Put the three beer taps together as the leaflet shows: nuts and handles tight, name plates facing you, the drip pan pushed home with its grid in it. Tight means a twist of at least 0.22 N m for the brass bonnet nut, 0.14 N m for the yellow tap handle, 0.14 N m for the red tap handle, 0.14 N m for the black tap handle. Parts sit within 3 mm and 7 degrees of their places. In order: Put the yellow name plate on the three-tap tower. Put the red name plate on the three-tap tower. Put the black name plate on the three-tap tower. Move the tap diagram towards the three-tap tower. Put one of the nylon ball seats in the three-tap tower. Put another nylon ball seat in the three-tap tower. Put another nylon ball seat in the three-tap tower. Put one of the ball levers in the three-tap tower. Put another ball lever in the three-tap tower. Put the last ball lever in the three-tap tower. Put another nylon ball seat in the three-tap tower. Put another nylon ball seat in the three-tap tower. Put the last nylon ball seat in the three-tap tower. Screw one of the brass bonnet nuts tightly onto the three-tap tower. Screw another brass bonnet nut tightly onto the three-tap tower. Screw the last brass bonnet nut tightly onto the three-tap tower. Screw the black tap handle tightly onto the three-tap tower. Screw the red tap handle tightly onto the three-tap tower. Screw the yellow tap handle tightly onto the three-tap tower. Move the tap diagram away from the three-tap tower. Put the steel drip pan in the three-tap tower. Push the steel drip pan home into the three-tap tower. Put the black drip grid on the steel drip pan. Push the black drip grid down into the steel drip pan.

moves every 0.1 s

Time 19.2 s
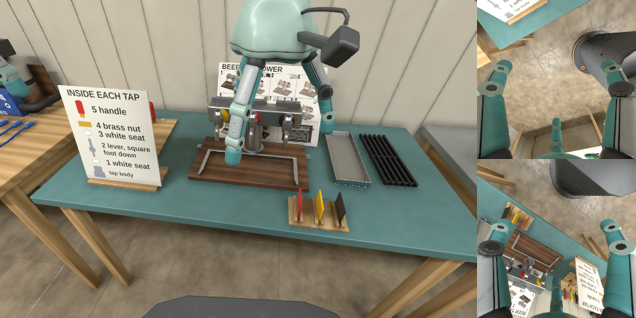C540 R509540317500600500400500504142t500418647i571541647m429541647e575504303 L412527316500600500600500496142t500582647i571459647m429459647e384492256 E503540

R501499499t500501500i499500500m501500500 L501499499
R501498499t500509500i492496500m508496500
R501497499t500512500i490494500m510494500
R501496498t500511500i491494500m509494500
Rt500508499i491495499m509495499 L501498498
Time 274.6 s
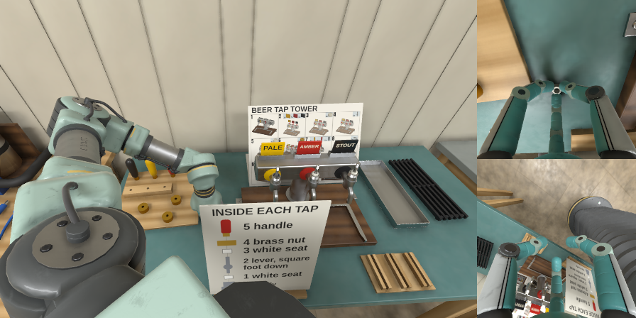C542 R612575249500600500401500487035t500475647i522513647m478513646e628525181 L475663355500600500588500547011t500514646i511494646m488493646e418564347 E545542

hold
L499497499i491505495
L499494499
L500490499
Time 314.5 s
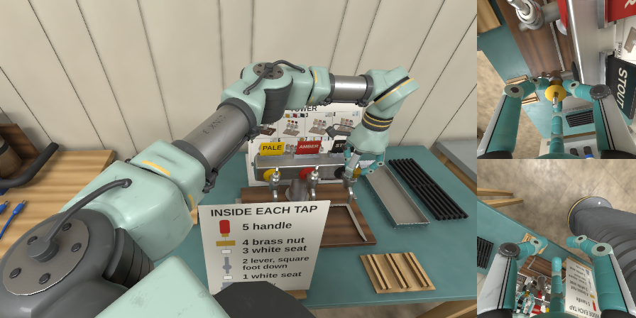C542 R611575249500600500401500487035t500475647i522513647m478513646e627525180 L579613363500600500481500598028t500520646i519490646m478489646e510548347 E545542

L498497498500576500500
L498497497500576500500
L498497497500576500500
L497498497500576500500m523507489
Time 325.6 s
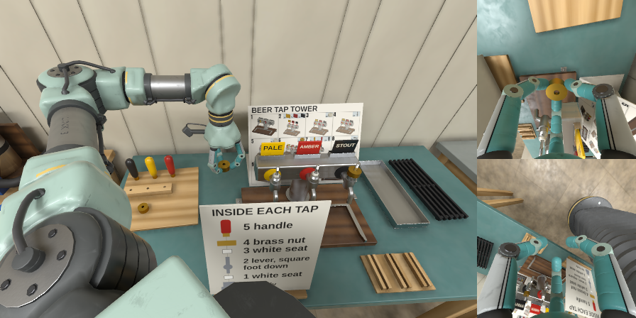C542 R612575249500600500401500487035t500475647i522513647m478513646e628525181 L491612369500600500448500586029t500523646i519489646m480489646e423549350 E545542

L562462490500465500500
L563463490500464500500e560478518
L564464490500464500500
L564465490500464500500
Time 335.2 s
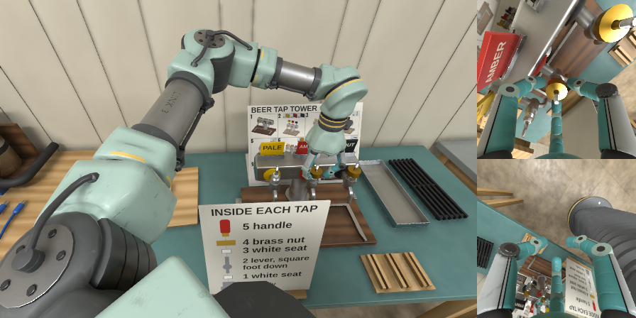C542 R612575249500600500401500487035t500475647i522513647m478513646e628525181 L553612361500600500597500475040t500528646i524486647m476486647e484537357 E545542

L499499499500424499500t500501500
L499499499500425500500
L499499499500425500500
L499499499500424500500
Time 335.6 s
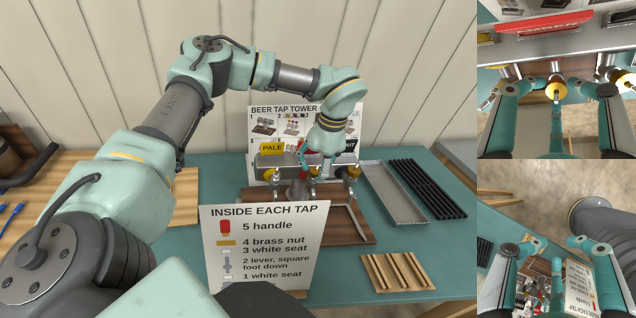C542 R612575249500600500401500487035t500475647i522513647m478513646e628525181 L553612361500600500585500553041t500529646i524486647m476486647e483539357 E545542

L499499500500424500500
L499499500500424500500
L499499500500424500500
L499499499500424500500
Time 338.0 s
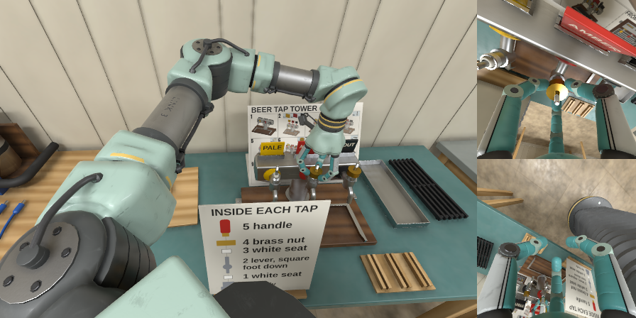C542 R612575249500600500401500487035t500475647i522513647m478513646e628525181 L553612361500600500562500579029t500523646i519489646m480489647e483541357 E545542

L500498499500575500500i491506496m512506495
L500498499500575500500
L500498499500575500500
L499498499500575500500
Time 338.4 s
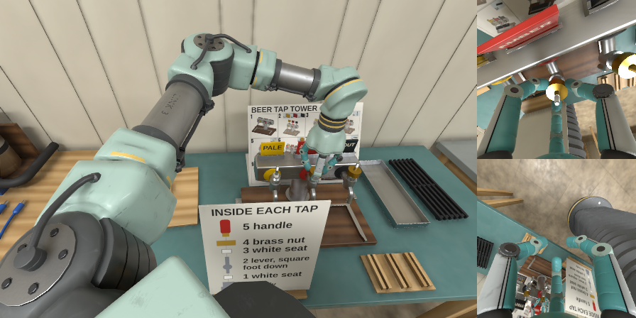C542 R612575249500600500401500487035t500475647i522513647m478513646e628525181 L553612361499600500600501509029t500523646i519489646m481488647e484539357 E545542

L499498499500576499500
L499498498500576499500
L499498498500576499500
L499498498500575500500
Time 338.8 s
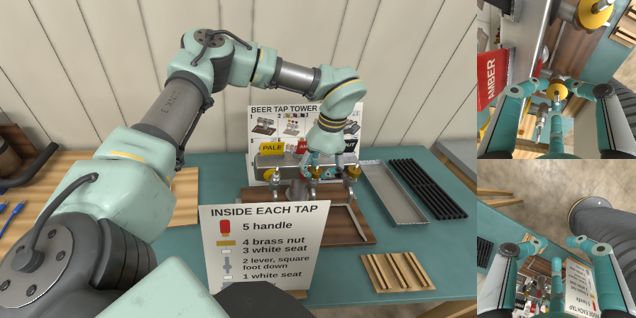C542 R611575249500600500401500487035t500475647i522513647m478513646e628525181 L553612361500600500574500433029t500523646i519489646m481488647e484537356 E545542

L499498498500575500500
L499498498500575500500
L499498498500575500500
L499498498500575500500
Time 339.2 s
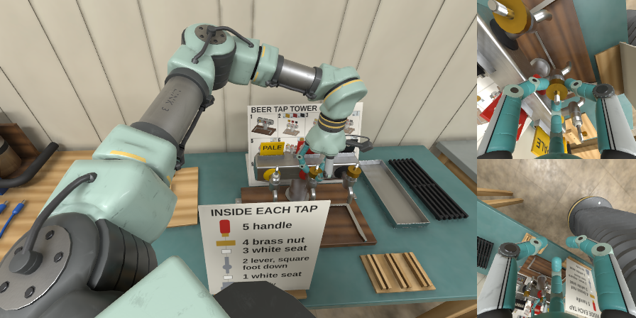C542 R611575249500600500401500487035t500475647i522513647m478513646e627525180 L553612361500600500503500400029t500523646i519489646m481488647e484535356 E545542

L499498498500575500500
L498498498500575500500
L498498499500572500500
L498498499500553500500
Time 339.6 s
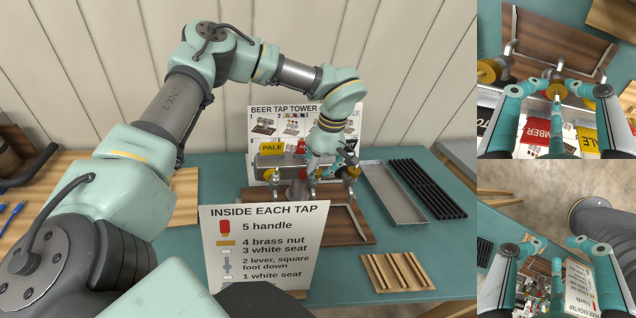C542 R611575249500600500401500487035t500475647i522513647m478513646e627525180 L553612361500600500430500428029t500523646i519489646m481488647e484533355 E545542

hold
hold
L498498499500504500500
hold
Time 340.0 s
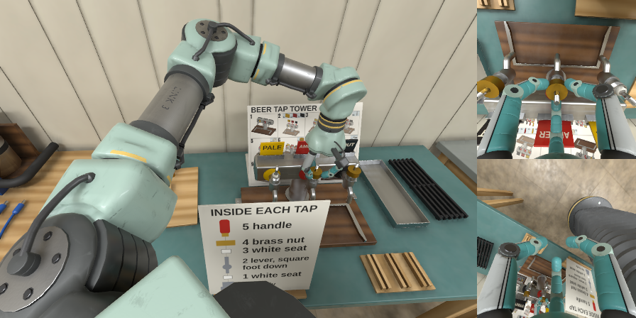C542 R611575249500600500401500487035t500475647i522513647m478513646e627525180 L553612361500600500419500442029t500523646i519489646m481488647e484533355 E545542

hold
hold
L498498499500502500500t500497499i495503498m506503498
L498498499500501500500t500501500i499500500m501500500
L498498499500482500500t500502500i501499500m499499500
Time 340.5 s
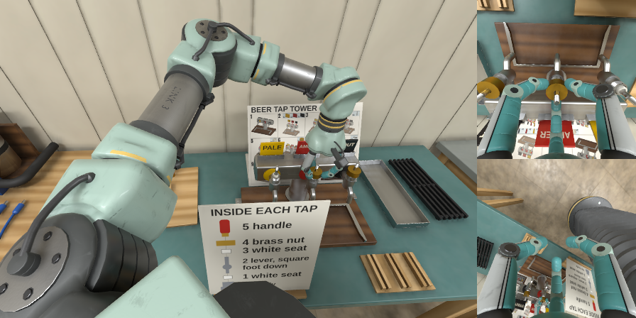C542 R611575249500600500401500487035t500475647i522513647m478513646e627525181 L553612361500600500418500443030t500524646i519488647m480488647e484533355 E545542

L499499499500458500500t500503500i502499500m498499500
L499499499500438500500t500504500i503499500m497499500
L499499500500429500500t500502500m498500499
L499499500500425500500i502499500m498499500
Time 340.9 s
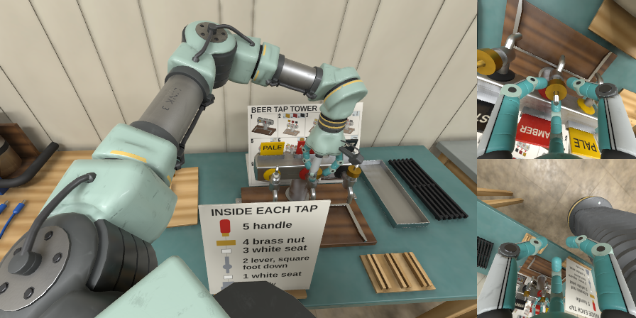C542 R612575249500600500401500487035t500475647i522513647m478513646e628525181 L553612361500600500449500414036t500527646i522487647m478486647e484534356 E545542

L499499500500424500500i502499499m498499499e504503500
L499499499500424500500t500500501i502499500
L499499499500424500500t500501501
L499499499500424500500
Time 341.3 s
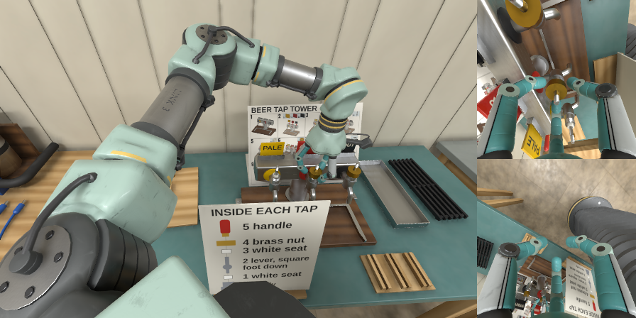C542 R612575249500600500401500487035t500475647i522513647m478513646e628525181 L553612361500600500537500407040t500528647i524486647m476485646e484535356 E545542

L498499500500424500500
L498498500500424500500
L499498500500424500500
L499499499500424500500
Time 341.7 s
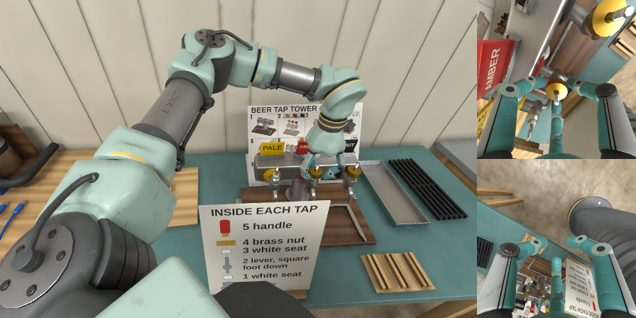C542 R612575249500600500401500487035t500475647i522513647m478513646e628525181 L553612361500600500594500465041t500528647i525486647m476485646e484537357 E545542

L499499499501425500500
L499499499501425500500
L499498499501425500500
L499499499500424500500
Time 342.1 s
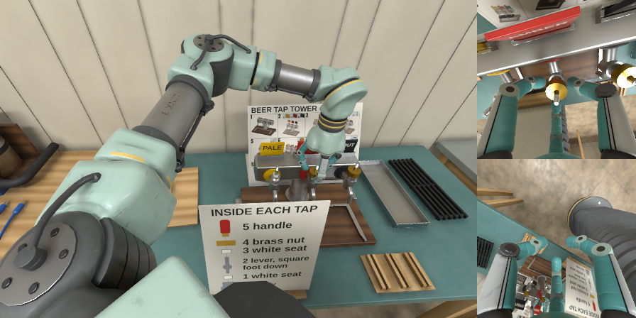C542 R612575249500600500401500487035t500475647i522513647m478513646e628525181 L553612361500600500590500544041t500528647i525486647m476485646e483539357 E545542

L499499499500424500500
L499499499500424500500
L499499499500424500500
L499499499500424500500
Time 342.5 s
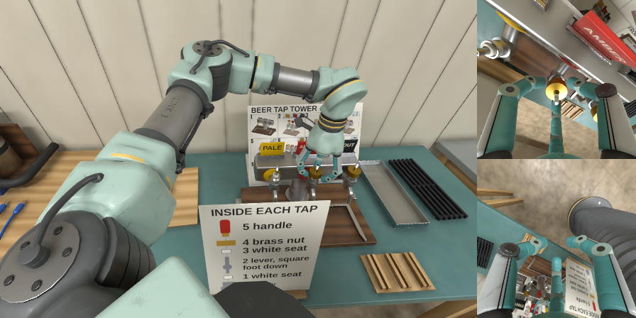C542 R612575249500600500401500487035t500475647i522513647m478513646e628525181 L553612361500600500528500596041t500528647i525486647m476485646e483542358 E545542

L499499500500424500500t500495500i496502500m503502501
L499498500500424500500t500494500i495503500
L498499500500424500500t500494500m504503500
L498499499500424500500t500499500i495503500m505503500
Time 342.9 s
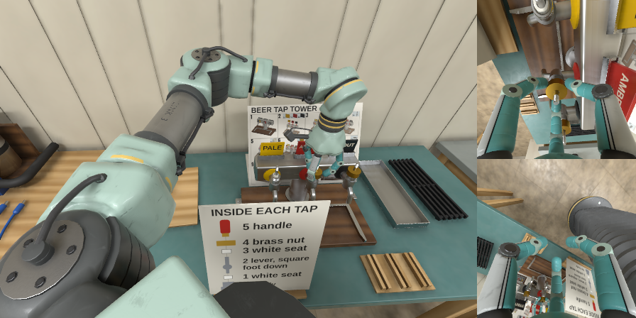C542 R612575249500600500401500487035t500475647i522513647m478513646e628525181 L553612361500600500449500586033t500524647i521488647m478487647e482545358 E545542

L499499499500424500500i499500499m505503499
L499499498500424500500t500497499i497501499m502502499
L499499499500432500500t500492497i493502497m506505497
L499499499500470500500t500489496i489505495m509508495
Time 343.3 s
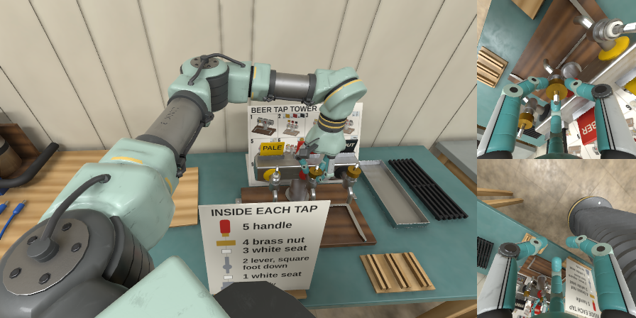C542 R612575249500600500401500487035t500475647i522513647m478513646e628525181 L553612361500600500402500521031t500523647i520489647m480487647e482549359 E545542

L499498499500514500500t500491497i490505496m508507496
L499498499500550500500t500493497i493504497m507506496
L499498499500567500500m507505497
L499498500500573500500
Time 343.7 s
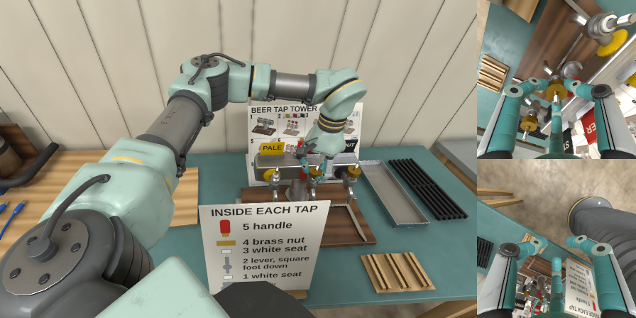C542 R612575249500600500401500487035t500475647i522513647m478513646e628525181 L553612361500600500408500539029t500522647i519488646m479488647e482548358 E545542

L499498500500575500500i494505498
L499498499500575499500t500492497i493506497m509505496
L500498499500575499500t500491497i492507496m510506495
L499498499500575499500i491508496m511507495
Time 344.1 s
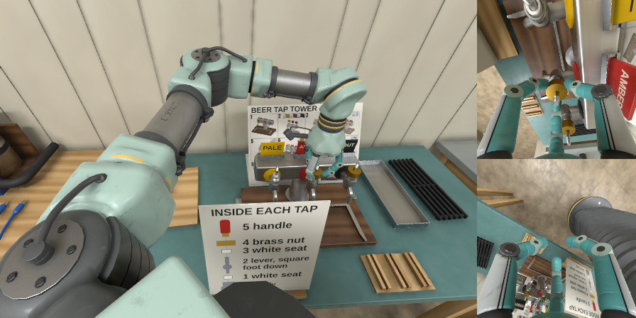C542 R612575249500600500401500487035t500475647i522513647m478513646e628525181 L553612361500600500475500597029t500522647i519489646m480488647e482545358 E545542

L499498499500576500500
L499498499500576500500
L499499499500575500500
L499498499500575499500
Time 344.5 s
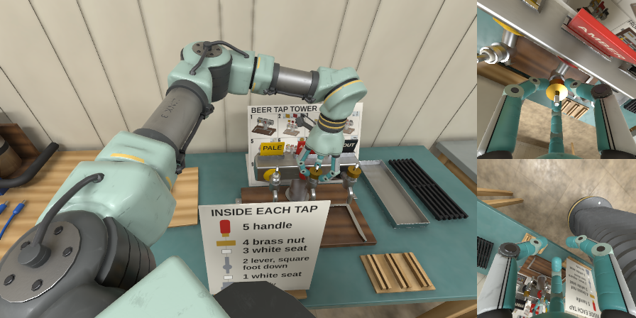C542 R612575249500600500401500487035t500475647i522513647m478513646e628525181 L553612361499600500553500585029t500523647i519489647m480489646e483542357 E545542

L499498499500575499500
L499498499500575500500
L500499499500575500500
L499498498500575500500
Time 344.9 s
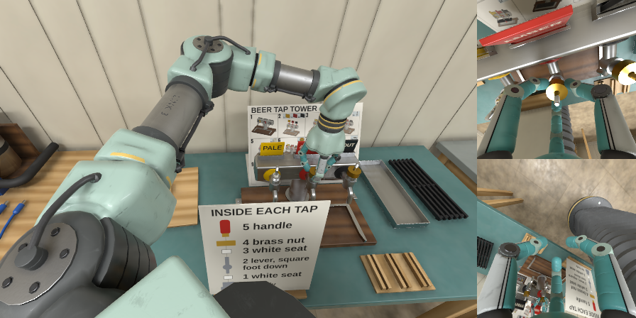C542 R611575249500600500401500487035t500475647i522513647m478513646e628525181 L553612361500600500598500519029t500523647i519489647m480489646e483539357 E545542

L499499498500576500500
L499498498500576500500
L499498498500576500500
L499498499500575500500
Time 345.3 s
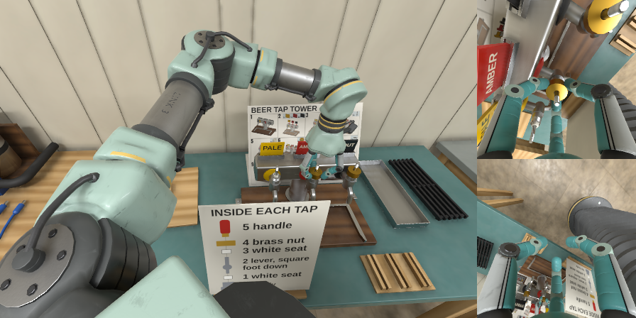C542 R611575249500600500401500487035t500475647i522513647m478513646e628525180 L553612361500600500581500441029t500523647i519489647m480488646e484537356 E545542

L499499499500575500500
L499499499500575500500
L499498499500575500500
L498498499500575500500
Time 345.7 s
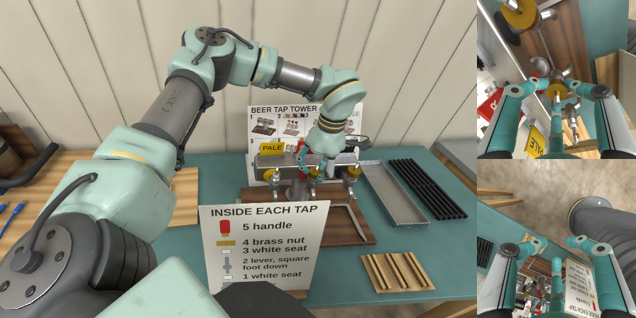C542 R611575249500600500401500487035t500475647i522513647m478513646e628525181 L553613361500600500523500403029t500523647i519489647m480488646e484535356 E545542

L498498499500575500500
L498499499500576500500t500490496i492508495m509508495
L498499499500572500500
L499498499500553501500
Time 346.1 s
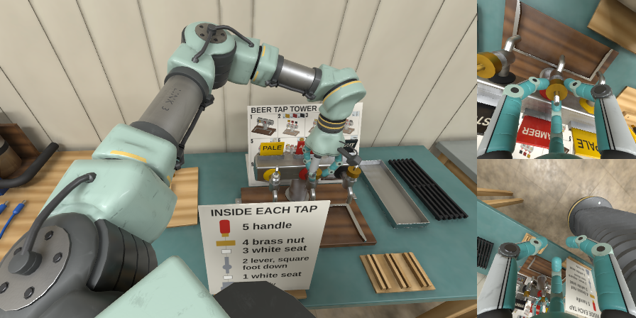C542 R611575249500600500401500487035t500475647i522513647m478513646e627525181 L553613361500600500437500423029t500522647i519489646m480488646e484534356 E545542

L499498499
hold
L499498499500504500500t500493497i495506497m506505497
hold
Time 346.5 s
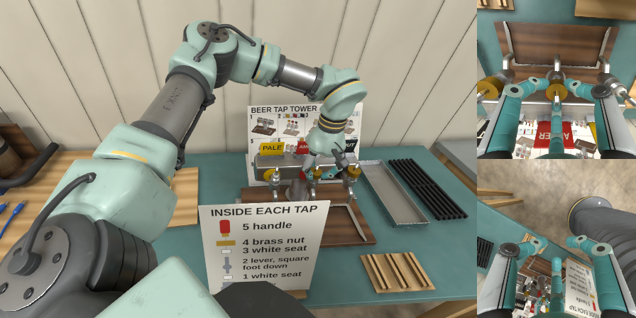C542 R611575249500600500401500487035t500475647i522513647m478513646e627525181 L553613361500600500419500442029t500522647i519489646m480489646e485534355 E545542

Li495506498
Lt500492497m507505497
L498498499500501500500t500496499i498503499m504503499
L498498499500504500500t500500501i500500499m500501500
L498498499500493500500t500502500i501499500m499499500
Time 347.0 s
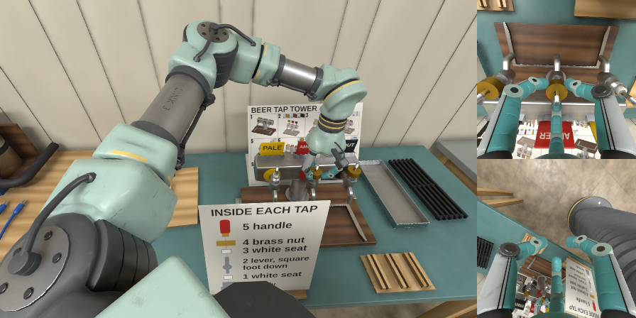C542 R611575249500600500401500487035t500475647i522513647m478513646e628525181 L553613361500600500418500443030t500523647i520489647m479488647e485534356 E545542

L499499499500470500500t500503500i502499500m498499500
L499499500501447500500t500504499i503499500m497498499e503500499
L499499500501433500500t500504500i503498500m497499500
L499499500501427500500m498499500
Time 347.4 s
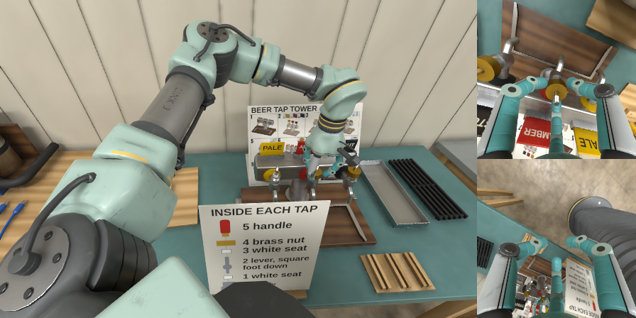C542 R612575249500600500401500487035t500475647i522513647m478513646e628525181 L553613361500600500449500414038t500527647i523487647m476486647e485533356 E545542

L499499499500425500500i502499500
L499499499500424500500t500501500i501499500
L499499499500424499500
L499499499500424499500
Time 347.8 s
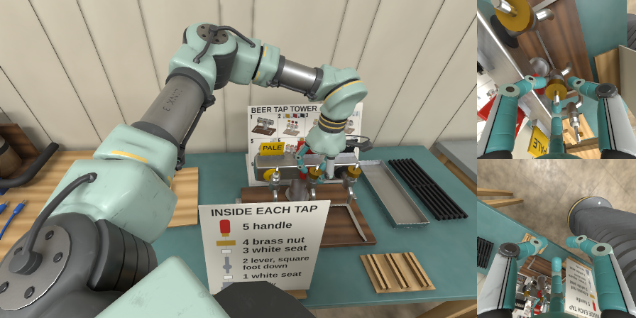C542 R612575249500600500401500487035t500475647i522513647m478513646e628525181 L553612361500600500528500404040t500529647i524486647m476486647e485535356 E545542

L498499499500424500500
L498499500500424500500
L499498500500424500500
L499499500500424500500
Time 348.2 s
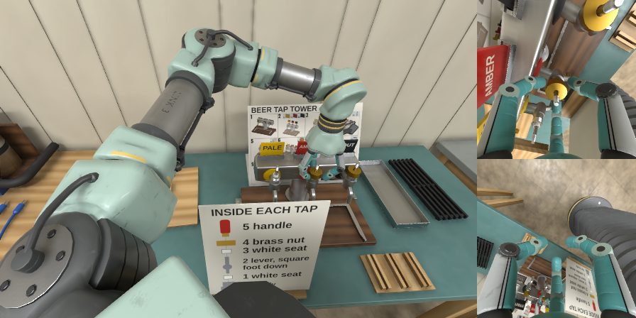C542 R612575249500600500401500487035t500475647i522513647m478513646e628525181 L553613361500600500589500455041t500529647i524486647m476486647e484537357 E545542

L499499499500424500500
L498499499500424500500
L499498499500424500500
L499498499500425500500
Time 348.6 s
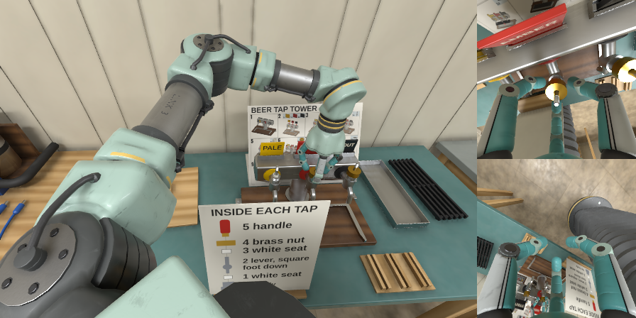C542 R612575249500600500401500487035t500475647i522513647m478513646e628525181 L553612361500600500594500535041t500529647i524486647m476486647e483539357 E545542

L499499499500425500500
L499499499500424500500
L499499499500424500500
L499499499500424500500
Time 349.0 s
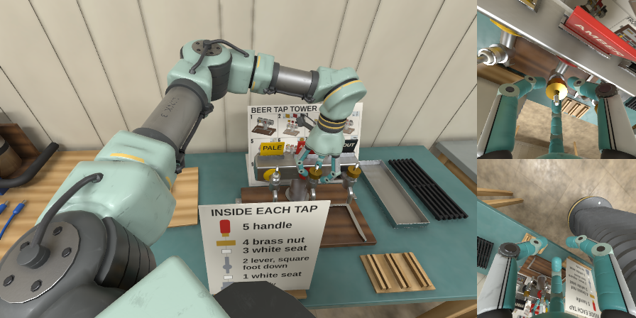C542 R612575249500600500401500487035t500475647i522513647m478513646e628525181 L553612361500600500538500593041t500529647i524486647m476486647e483542358 E545542

L499499499500424500500
L499499500500424500500
L499499499500424500500
L499499499500424500500t500494500i496503500m505503500
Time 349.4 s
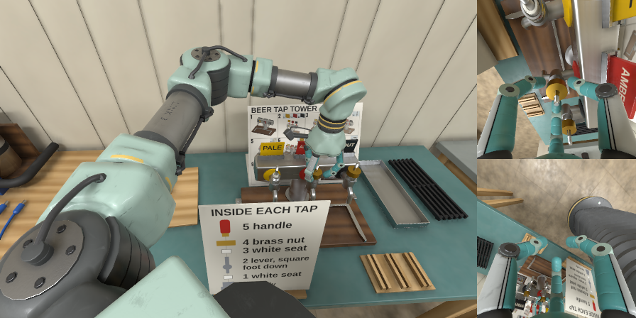C542 R612575249500600500401500487035t500475647i522513647m478513646e628525181 L553613361500600500458500591041t500529647i524486647m476486647e482545358 E545542

L499498499500424500500
L499499499500424500500t500494500i496503500m505503500
L499499500500424500500t500499500i495502500m505503500
L499499499500449500500t500499499i495502500m501500499
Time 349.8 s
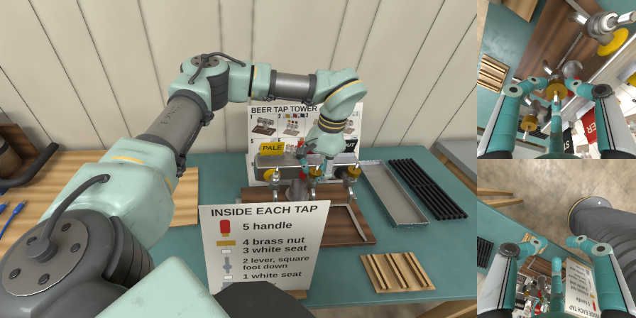C542 R612575249500600500401500487035t500475647i522513647m478513646e628525181 L553612361500600500408500540032t500524647i521488647m479488647e482548358 E545542

L499499499500493500500t500495498i495502498m505503498
L498499499500535500500t500488495i488506494m512508493e503493499
L498499499500561500500t500485494i485508492m516511492
L499498500500571500500t500487495i487509493
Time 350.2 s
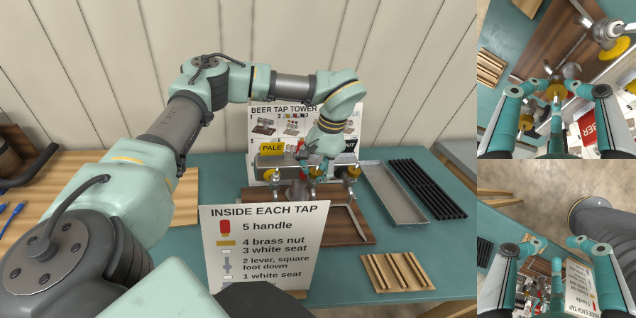C542 R612575249500600500401500487035t500475647i522513647m478513646e628525181 L553613361500600500408500540029t500522646i518488646m480489647e482548358 E545542

L499498500500574500500
L499498499500575500500t500486495i486511492m518510491
L499498499500575500500t500485493i484512490m520511489
L499498499500575500500t500483492i482513489m521512488
